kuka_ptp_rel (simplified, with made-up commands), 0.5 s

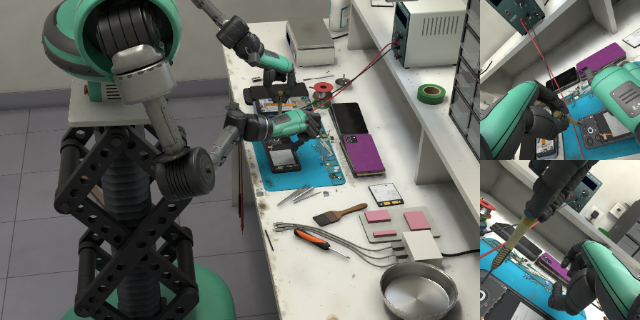R joints 18 20 -73 93 122 55 -87, 429 51 816, 61 12 -79, 77 16 62, 16, tips 17 25 106, 17 68 107, 6 44 74, -10 41 66, -21 39 60. L joints 34 53 -71 132 6 -86 85, 364 134 893, 5 1 -100, -98 -17 -5, 6, tips 15 -36 125, 23 -56 126, 7 -58 125, -10 -42 58, -21 -41 53. Torso joints 343. Base. Camera 75 -1509 1888, 9 81 -58, 99 -12 -1

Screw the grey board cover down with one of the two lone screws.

L: PTP_REL {A1 -1.68, A2 -9.57, A3 2.49, A4 -5.03, A5 -2.63, A6 -15.85, A7 10.56}
L: GRIP(0.0)
L: SET_thumb({thumb_x -0.6, thumb_y 3.7, thumb_z 1.1})
L: SET_index({index_x 0.9, index_y -2.1, index_z 0.3})
L: SET_middle({middle_x 0.1, middle_y -2.3, middle_z 0.5})
L: SET_ring({ring_x -0.1, ring_y 1.0, ring_z 1.8})
L: SET_little({little_x 0.5, little_y 0.8, little_z 2.1})
